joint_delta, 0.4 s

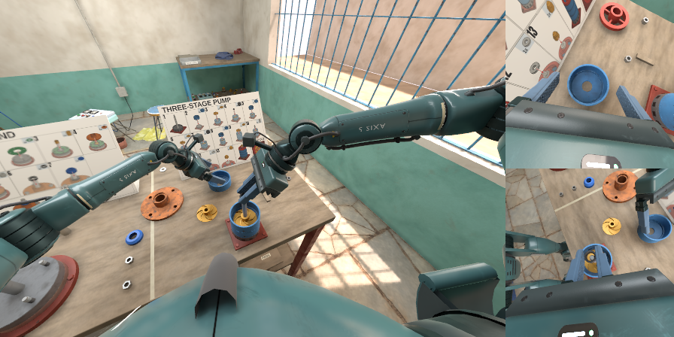R joints 107 43 -115 119 -65 37 -32, 382 -28 183, -2 63 -77, 100 4 1, 21. L joints 61 31 -69 78 -99 53 -26, 590 64 75, 30 -57 -77, -89 -46 0, 106. Torso joints 397. Base. Camera 111 -12 530, 72 -11 -68, -15 -99 0

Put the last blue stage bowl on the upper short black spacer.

R466490481490467470496491 L473462491441493464466500
